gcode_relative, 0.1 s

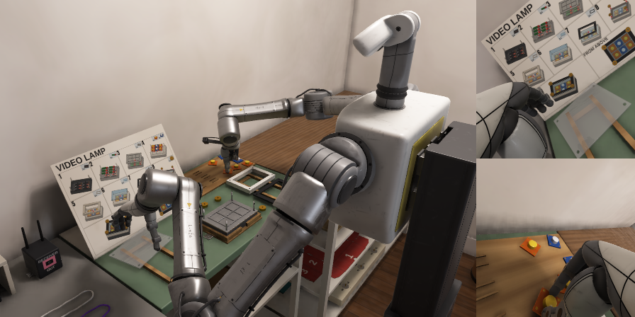R 720 -223 40, 0 0 -100, 56 -83 1, 8, tips 15 32 134, 17 65 136, 7 47 71, -11 44 63. L 542 349 122, 0 0 -100, -100 0 0, 104, tips 8 20 127, 25 -123 129, 7 -122 130, -12 -123 125. Base. Camera -246 914 830, 56 -70 -45, -78 -63 1

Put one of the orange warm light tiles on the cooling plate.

T1 G91 G1 X-7.2 Y11.2 Z8.1 A-0.1 B0.0 C2.3 S0.0
T1 M100 (middle) 0.0 0.5 -0.9
T1 M100 (ring) 0.0 0.7 -1.4
